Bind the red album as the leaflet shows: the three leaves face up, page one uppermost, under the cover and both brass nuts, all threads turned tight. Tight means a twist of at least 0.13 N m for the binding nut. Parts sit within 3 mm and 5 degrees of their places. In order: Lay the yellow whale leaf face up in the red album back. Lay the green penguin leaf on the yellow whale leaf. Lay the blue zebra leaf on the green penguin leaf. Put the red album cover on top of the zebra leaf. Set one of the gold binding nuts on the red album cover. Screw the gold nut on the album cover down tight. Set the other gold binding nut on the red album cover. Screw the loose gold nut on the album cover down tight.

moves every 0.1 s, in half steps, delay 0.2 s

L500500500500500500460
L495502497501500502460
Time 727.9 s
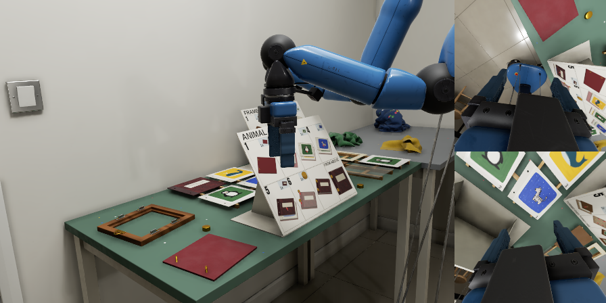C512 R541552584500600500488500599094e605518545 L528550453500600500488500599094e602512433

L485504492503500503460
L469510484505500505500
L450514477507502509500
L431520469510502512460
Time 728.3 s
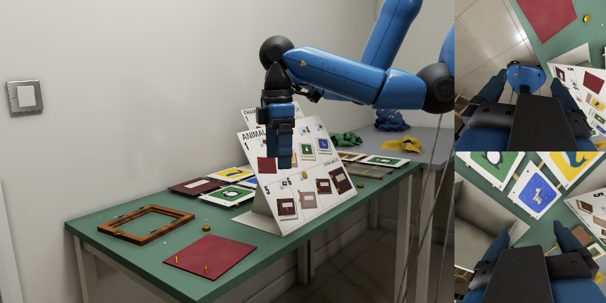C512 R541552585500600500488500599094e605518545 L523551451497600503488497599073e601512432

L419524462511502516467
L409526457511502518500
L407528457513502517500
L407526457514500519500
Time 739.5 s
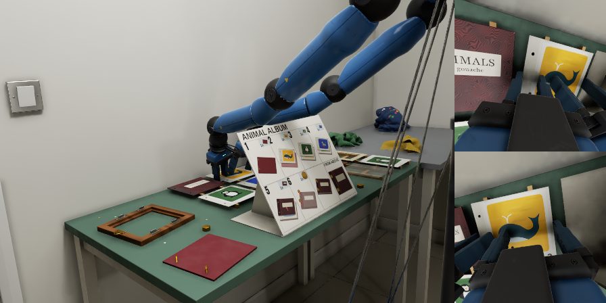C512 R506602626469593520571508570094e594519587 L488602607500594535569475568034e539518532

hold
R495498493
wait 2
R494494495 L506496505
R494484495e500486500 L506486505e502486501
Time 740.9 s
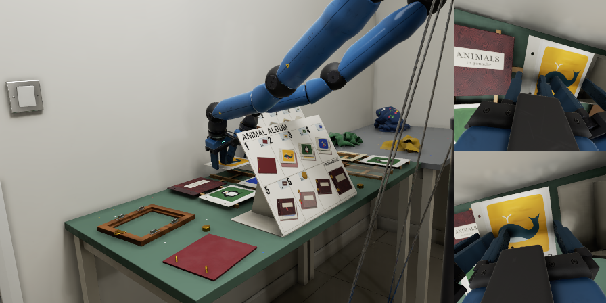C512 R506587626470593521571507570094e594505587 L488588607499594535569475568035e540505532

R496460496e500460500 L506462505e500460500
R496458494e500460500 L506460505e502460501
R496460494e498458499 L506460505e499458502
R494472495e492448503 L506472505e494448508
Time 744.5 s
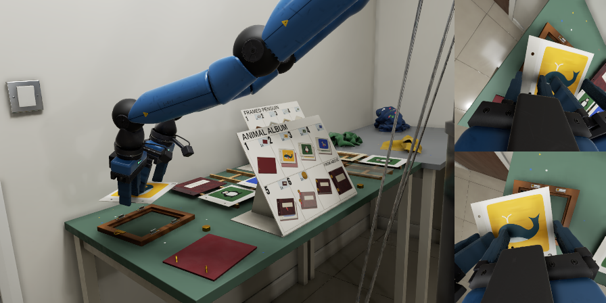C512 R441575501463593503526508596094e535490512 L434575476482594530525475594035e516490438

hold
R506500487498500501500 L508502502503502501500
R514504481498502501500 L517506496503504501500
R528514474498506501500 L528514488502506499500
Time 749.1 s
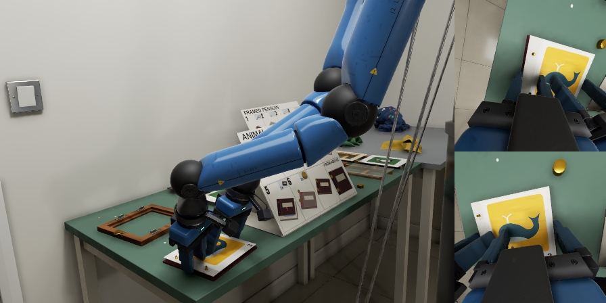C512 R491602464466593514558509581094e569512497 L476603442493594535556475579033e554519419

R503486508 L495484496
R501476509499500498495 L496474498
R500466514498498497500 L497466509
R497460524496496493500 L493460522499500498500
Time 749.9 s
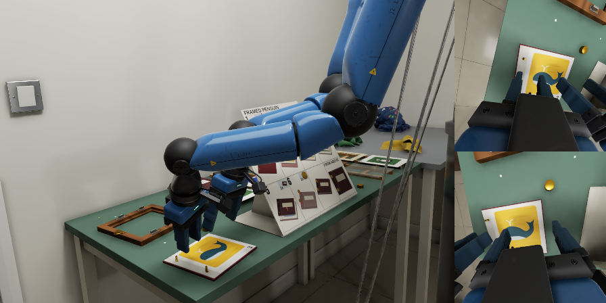C512 R489589473473596507555509583089e573517506 L473591448495594533554475580033e554519421

R475460579485492477500 L481456577497496492500
R473460583486490476500 L480456578497494492500
R470456582486490476500 L479458576496494493500
R473456583485490474500 L480458575496496493500
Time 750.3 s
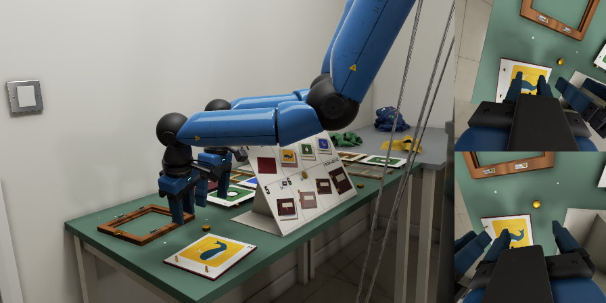C512 R484581490491599494551509586089e566515514 L468581465498595531550474583033e546515428

R475454581485490474500 L479456576498496494500
R477456578487492477500 L479458574498496494500
R481462565491494479500 L483464564497496495500
R486468552493494483500 L485472550498496497500
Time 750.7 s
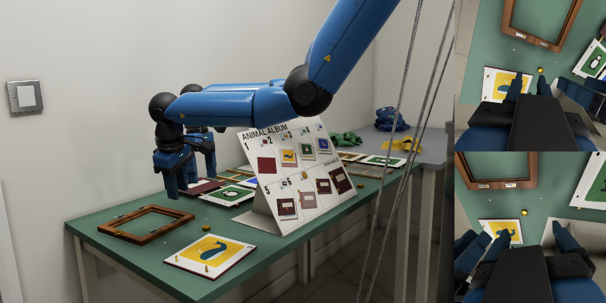C512 R478571508511598483546510588089e551507521 L464572482502596528545474585033e537509437

R492476534495496489500 L492480534501498497500
R496486519497498492500 L496486519501498497500
R498492508 L498492508
R499496503
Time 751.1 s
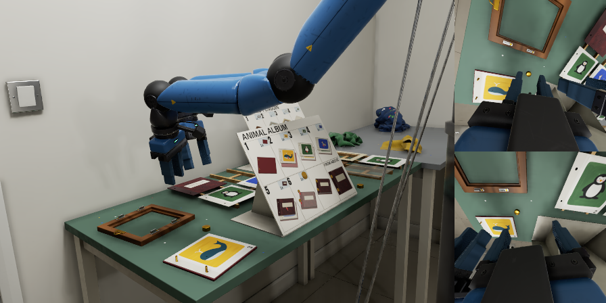C512 R475566517521595479544510589089e543499526 L461567491504596527542474587033e532504442

R503500501500500500500
hold
R500500500
hold
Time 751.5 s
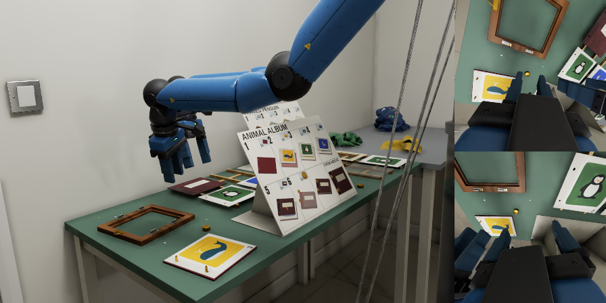C512 R476565517521595479544510589089e542499526 L461567491504596527542474587033e531503442

L501500497
hold
hold
hold
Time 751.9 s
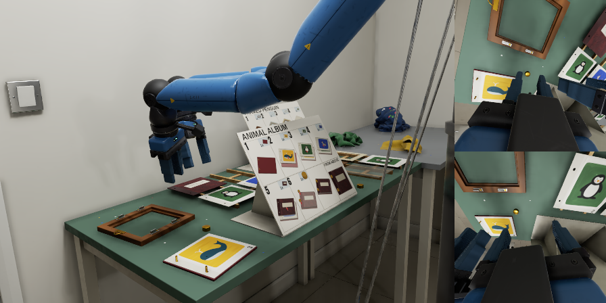C512 R476565517521595479544510589089e542499526 L461567491504596527543474587033e531503442

B501502497
B506508485
B512516469
B518523455
B523528445
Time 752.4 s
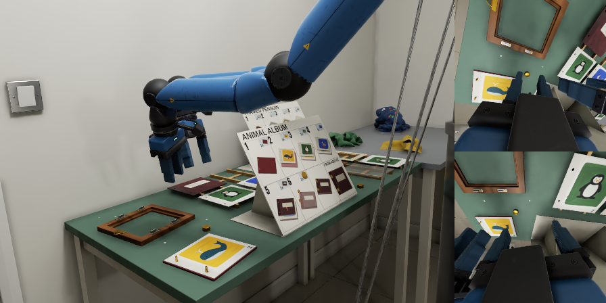C512 R476565521520596478549510587089e542499527 L460566496505596527547474585033e527503443

B527532437
B529534432
B529533432
B526530437
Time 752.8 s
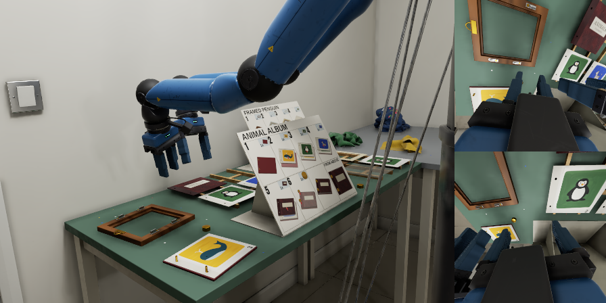C512 R473565535516596475564509576089e540499529 L453567513510596525562474574033e510503449

B522526445
R504498501 B517520457
B511514472
B504506488
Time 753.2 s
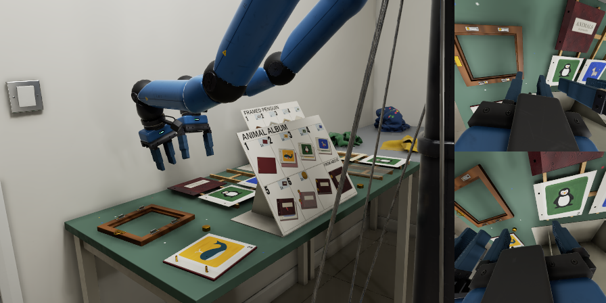C512 R474566549511595472576510564089e539499531 L450567531514596523573474563033e496503458

hold
hold
hold
hold
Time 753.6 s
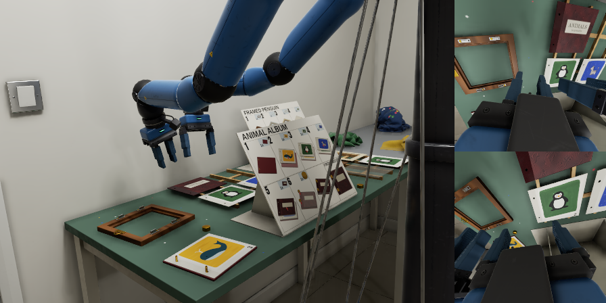C512 R475565551511595472577510563089e540499531 L451567533515596523575474561033e495503459

hold
R503510502 L505508503
R515518507500498500500 L518514509500498500500
R530530516500496500500 L534526514500496500500
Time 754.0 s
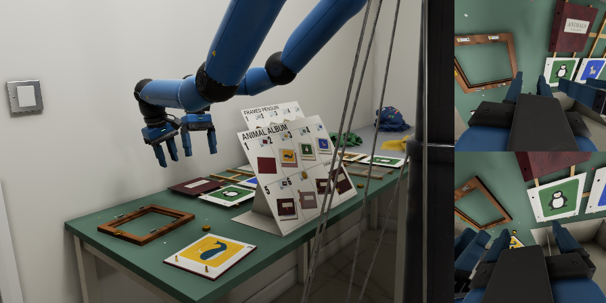C512 R475566551511595472577510563089e540499531 L451567533515596523575474561033e495503459

R541540525500494500500 L546538521500496500500
R551552532500494500500 L557552526502494501500
R559562534500494500500 L564562530502492501500
R564566537500492500500 L566568530500492500500
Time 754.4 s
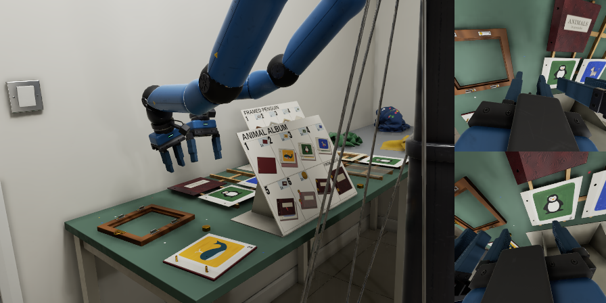C512 R482573555512595472575510565089e544502533 L459574537514596523573474563033e499505460

R561566538500492500500 L565564531500492500500
R553558533500494500500 L559554527502494501500
R542544526502494501500 L547544522502494501500
R531530519 L533532516
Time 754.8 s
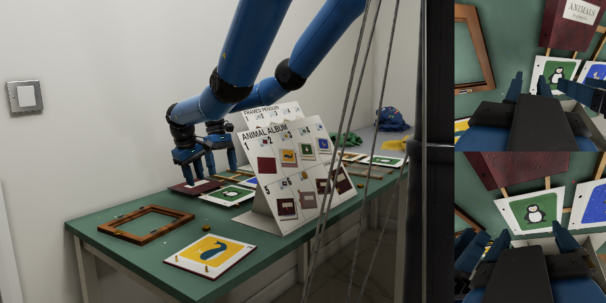C512 R496588563513595472572510569089e549504537 L473589544513596524569474567033e504504465

R520520510 L521518508
R510508504500498500500 L511508502
hold
L498500499500498500500
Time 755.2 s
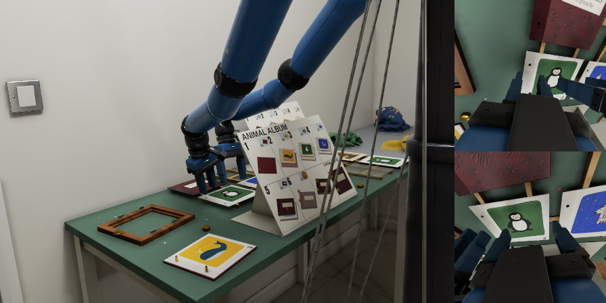C512 R502595567514595473569510571089e550504538 L480595547512596525568474569033e506502469

hold
R500500500 L500498500
hold
hold
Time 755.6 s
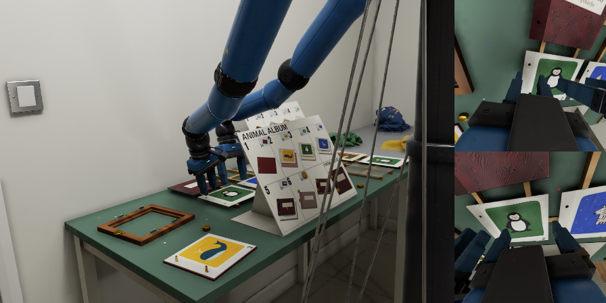C512 R502595567514595473569510571089e550504538 L480595546511596525567474569033e506502469

hold
hold
L502500501
hold
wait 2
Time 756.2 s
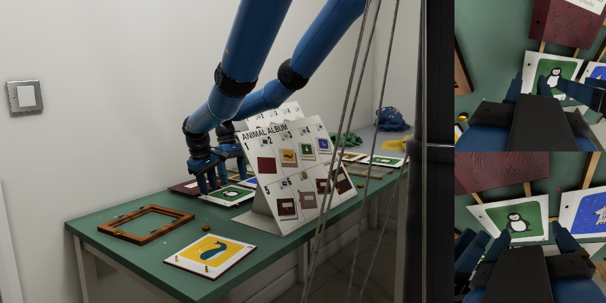C512 R502595567514595473569510571089e550504538 L480595547511596525567474569033e506502469

R503504495 L504504498
R508512491 L509512494
R513520487 L515520488
R515524483 L517524485500502500500
R515524483499500497500 L516524486
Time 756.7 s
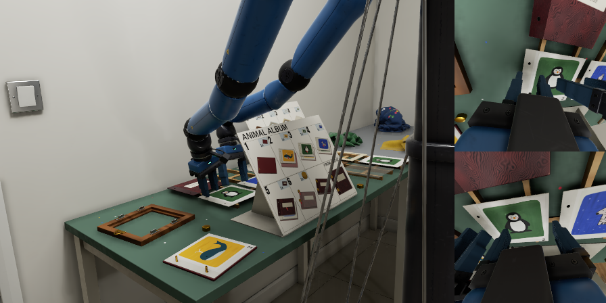C512 R504598565514595473569510571089e551505537 L482599545511596525567474569033e506503468

R510520487 L514522490
R503514492 L510514495
R500508493 L506506501
R496502495 L507502504
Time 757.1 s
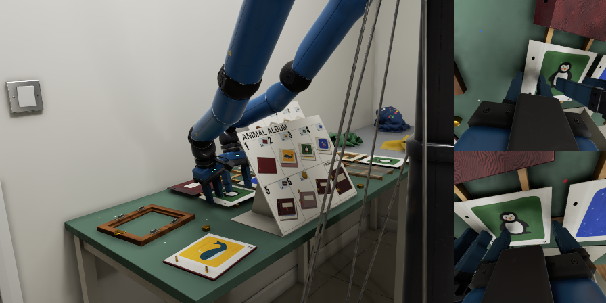C512 R505602562515595473569509571089e551505537 L485602543512596525568474569033e507503468

R497500493 L507500504
L506500506
R497500493 L506500506
R494500494 L506498506
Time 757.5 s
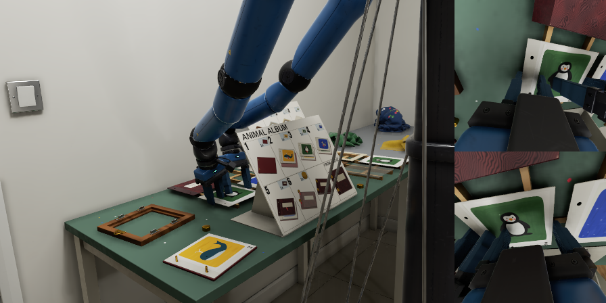C512 R505602562515595474569509571091e551505536 L485603544511596524568475569034e507502469

hold
hold
hold
R493494496 L505492508
R491488499 L501486510
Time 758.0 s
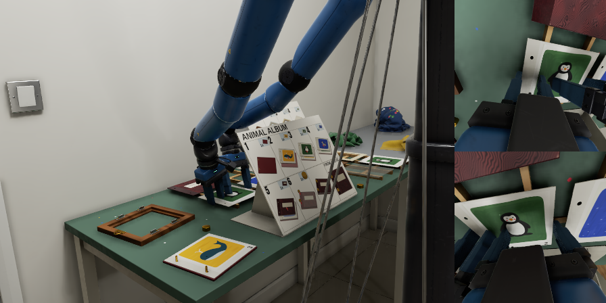C512 R505602562516595474570508571091e551505536 L485603544511597524568475569035e507502470

R487480501 L497478512
R482472503 L492470514
R475466491498500503500 L485466502
R469462478 L479462489503498499500
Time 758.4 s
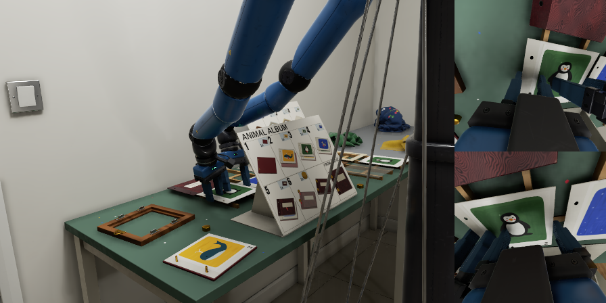C512 R503598563516595474570508571091e551505536 L484599545511597524568475569035e507503468

R463462458 L472462469
R455464439499498502500 L468462449504498498500
R452466423497496501500 L462464432502498497500
R448466413496496502500 L459466422501496498500
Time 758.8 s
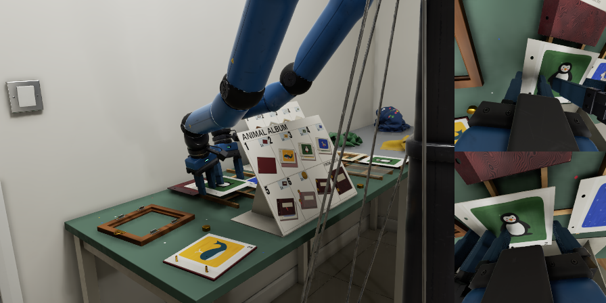C512 R496591556516595475569508572091e551507531 L477591537510596524567475570035e509511457

R446466410 L458468420
R448468409496498502500 L459468418501498498500
R454470408496496502500 L465470417502496497500
R462472406496496502500 L473474415
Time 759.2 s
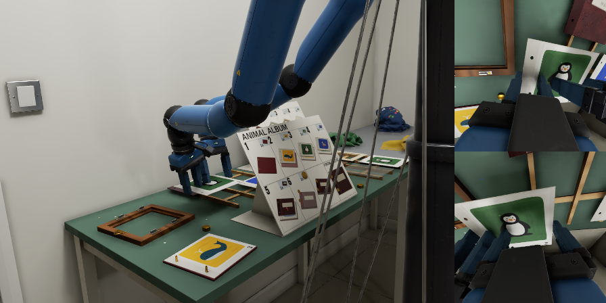C512 R485583535516595475567508574091e548508523 L466583516510597524565475572035e511517443

R474476401498496503500 L487478412503496499500
R488480398499496502500 L499482407
R500486394496496502500 L513488404501496498500
R510490393496496502500 L523492403
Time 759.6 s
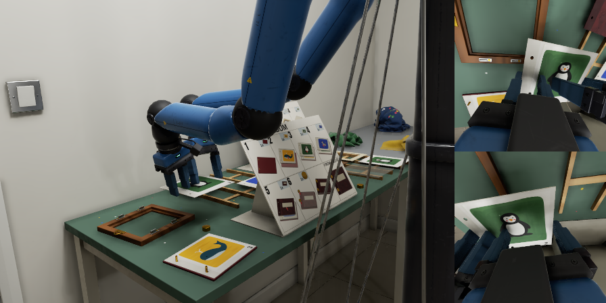C512 R481579518517596476565508576091e548510514 L462579498509596525563475573035e517522430

R515492394496496502500 L525494403501496498500
R515492394 L526494401
R515494394496496502500 L526494401501496498500
R513496395 L527498404501496498500
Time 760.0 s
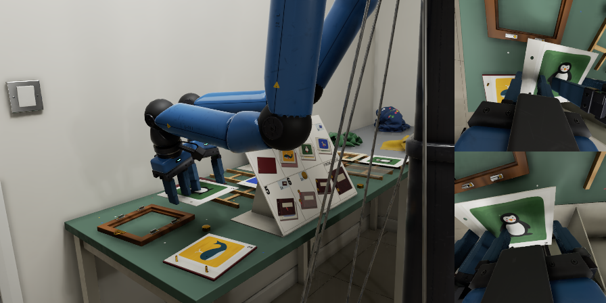C512 R485577493517595476563508577091e554514505 L467578473508596525561475575035e529524418

R518504403497496501500 L529508412501496498500
R521516414 L532520423
R525536430496496502500 L535538440501498498500
R527552446 L537554455501496498500
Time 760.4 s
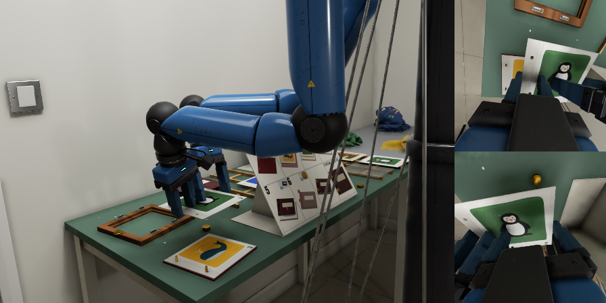C512 R489579476519595477561507579091e557516498 L472580455508596526559475577035e542524412

R525558464496498502500 L536560473
R522556476496498502500 L533558485501498498500
R515542483 L526544493
R507526488 L518528497
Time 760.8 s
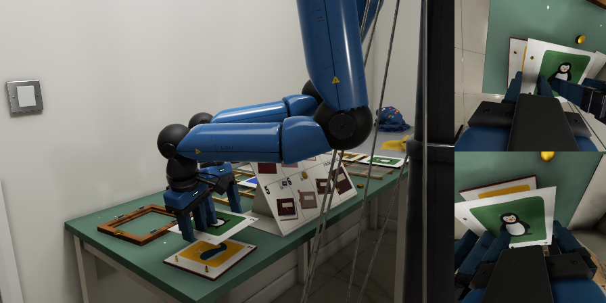C512 R497593468519595476559508580091e561517496 L479593447507596525557475578035e550522410

L512514500
R497502493
R494498494
hold
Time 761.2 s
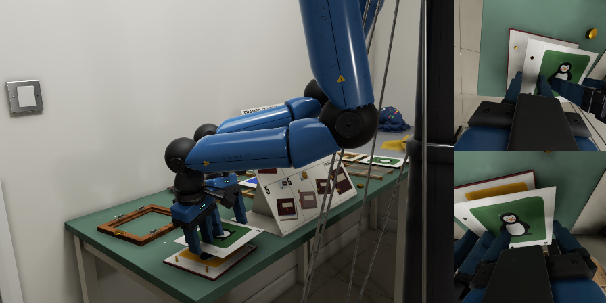C512 R498595467519595476559508580091e562517496 L481596447507596525557475578035e551522410

hold
R489500491 L499502502
R482502487 L492506497
R474506481498498503500 L485512490
R467510477 L480514487503498499500
R471510482 L482516491
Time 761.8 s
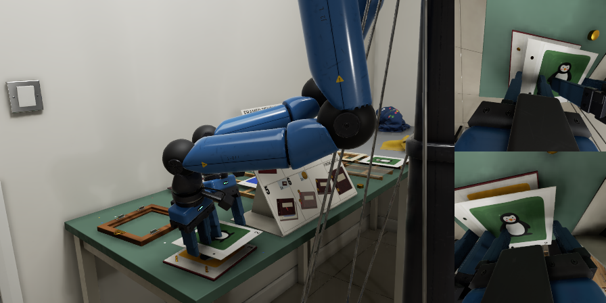C512 R495597466519595476558508581091e558516495 L478597445507596525557475578035e550523411

R481510486 L490516496
R487510490 L498514499
R491510492 L503512502
R494508494 L505512503
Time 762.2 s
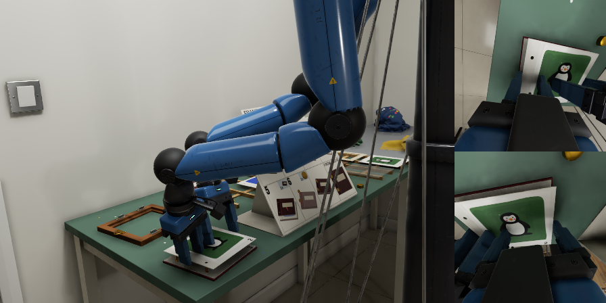C512 R492600464519595477558508581091e553513493 L475601443507596526557475578035e547523412

R494508494 L504512505
R494506494 L504510505
R494502494
L505502503
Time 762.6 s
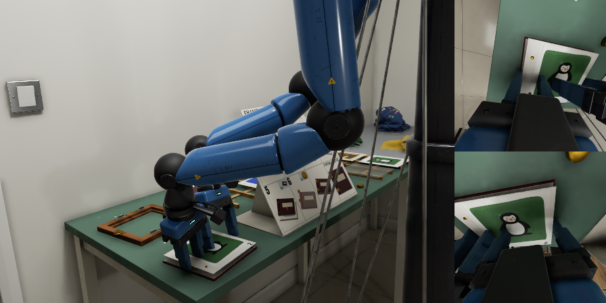C512 R492602464519595477558508581091e551512493 L475603443507596526557475579035e546523413

hold
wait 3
R493498496 L503500502
R495498497 L502500501
R498496499 L500500500
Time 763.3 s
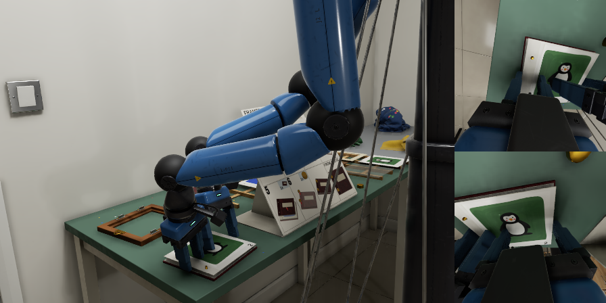C512 R492603464519595476558508581090e551512493 L475603443507596526557475578034e546523413

R501494503 L499498497
R501490506 L499492494
R503484507 L496482495
R500474507500500500464 L494472499499498497500
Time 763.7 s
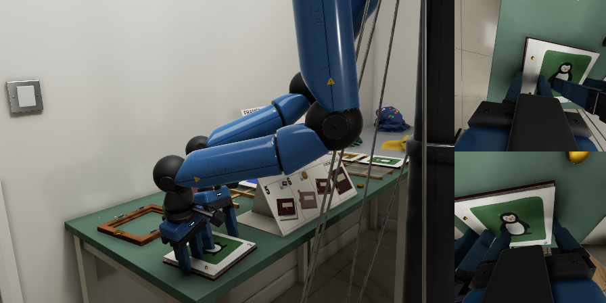C512 R492601464518595476558510581089e553513494 L475603442507596526557474578033e546523413

R492460514501498503500 L487462506
R482450522502498504500 L479450515498500496500
R471446531503498507500 L471444524494500494500
R462444542502498508500 L461442532494500491500
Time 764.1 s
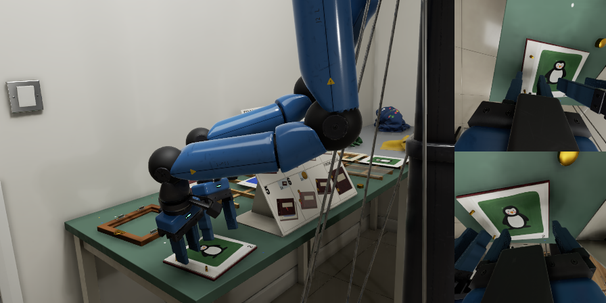C512 R491595467517596476557510581089e556515495 L472596443508596526556474579033e544524413

R455448557504500509500 L455448545495500490500
R453456567504498509500 L455456557495500492500
R460472576504498509500 L462470568495500492500
R469484584504498509500 L471482576495500492500
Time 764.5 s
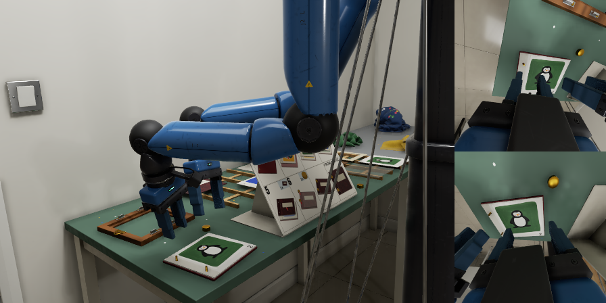C512 R482583477510597478556512582061e554514499 L464584452514597522554474580033e530524416

R478498592503500507500 L479494586497500493500
R484506598501500506500 L484504594498500496500
R487512600501500506500 L487510596498500496500
R487514600504498505500 L487512596499500494500
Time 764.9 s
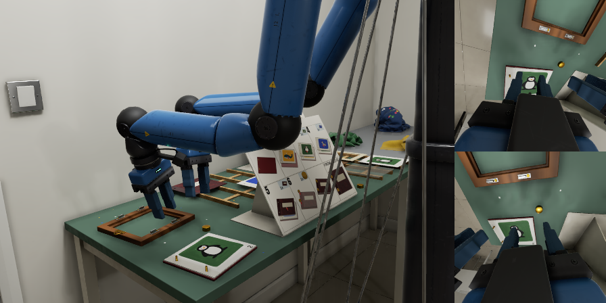C512 R475581500504598480554515583053e551513506 L457581472519597518553475581033e516522424

R488514599504498505500 L486512598
R488512599501500506500 L486510598499500497500
R489512597501500506500 L487510593498500496500
R488510591504500505500 L487510589498500496500
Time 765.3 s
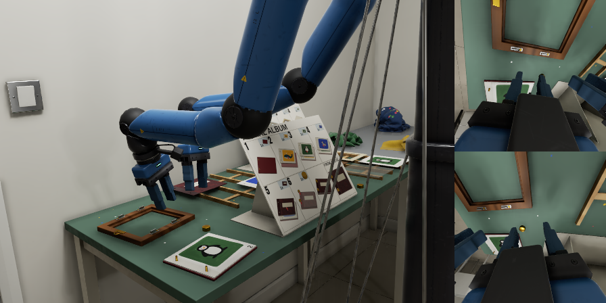C512 R473584519501598481553515583053e548510514 L455584491522596516552474581033e504517437

R489508578502500504500 L490508576
R491506563502500504500 L493506560501500498500
R494504543 L495504539
R499502525 L495500523500500500500
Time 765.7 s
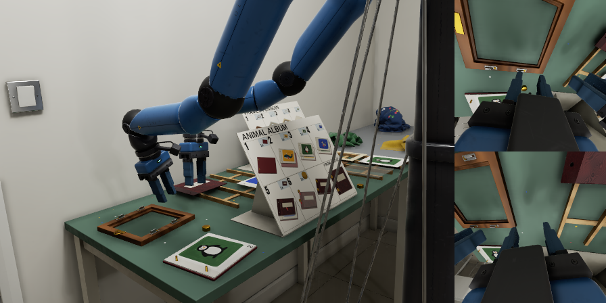C512 R470586540498598482552516584053e542504523 L452586511525596514551474582033e494508450

R500500512502500501500 L498500511
hold
hold
hold
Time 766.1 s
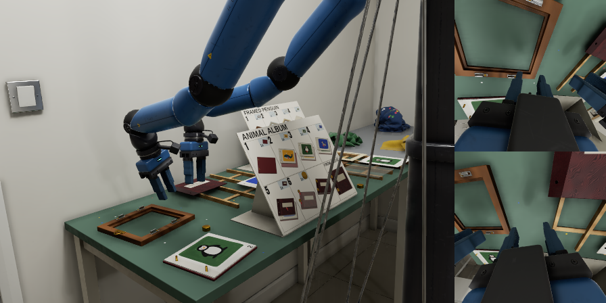C512 R469587543497598483552516584053e541503525 L451587514525596514551474582033e492505454

B500497498
B499489492
B498477484
B496466476
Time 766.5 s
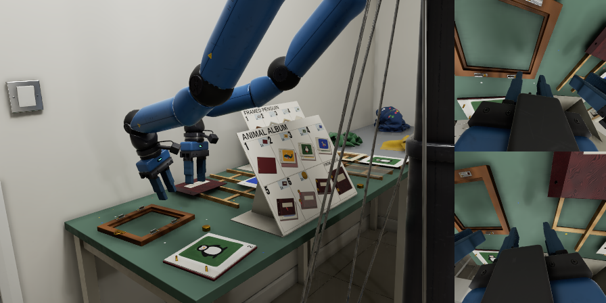C512 R470587544497599483553516584053e543503527 L452587515526596514552474582033e493505456

B495457470
B495451466
R505498503 B495448464
B494448463
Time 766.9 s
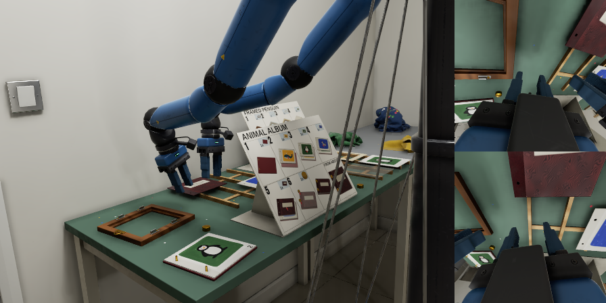C512 R493587568496599484560516578053e563503543 L472587541527596512559474576033e507505477

B494451465
B495457469
B497465475
B498474481
